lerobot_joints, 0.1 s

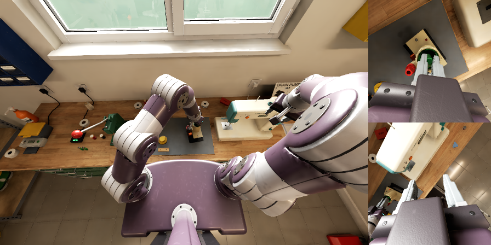R joints 42 -13 14 121 0 38 0, 306 -410 447, 27 -24 -93, -68 -74 -1, 56. L joints -37 41 17 99 3 4 -3, 435 -98 183, 26 -20 -94, -60 -80 1, 13. Torso joints 890. Base. Camera 9 -3 890, 52 -1 -86, -2 -100 0
{"right_j1.pos": 42.1, "right_j2.pos": -13.4, "right_j3.pos": 13.6, "right_j4.pos": 120.8, "right_j5.pos": 0.3, "right_j6.pos": 37.8, "right_j7.pos": 0.5, "right_grip.pos": 59, "left_j1.pos": -37.3, "left_j2.pos": 41.1, "left_j3.pos": 16.6, "left_j4.pos": 98.7, "left_j5.pos": 3.4, "left_j6.pos": 4.2, "left_j7.pos": -3.0, "left_grip.pos": 13, "t1.pos": 890.1, "forward.pos": 0.0, "left.pos": 0.0, "turn_left.pos": 0.0}

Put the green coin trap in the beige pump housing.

{"right_j1.pos": 42.1, "right_j2.pos": -13.3, "right_j3.pos": 13.6, "right_j4.pos": 120.7, "right_j5.pos": 0.3, "right_j6.pos": 37.8, "right_j7.pos": 0.5, "right_grip.pos": 59, "left_j1.pos": -37.3, "left_j2.pos": 41.5, "left_j3.pos": 16.8, "left_j4.pos": 98.5, "left_j5.pos": 3.8, "left_j6.pos": 3.9, "left_j7.pos": -3.4, "left_grip.pos": 0, "t1.pos": 890.0, "forward.pos": 0.0, "left.pos": 0.0, "turn_left.pos": 0.0}
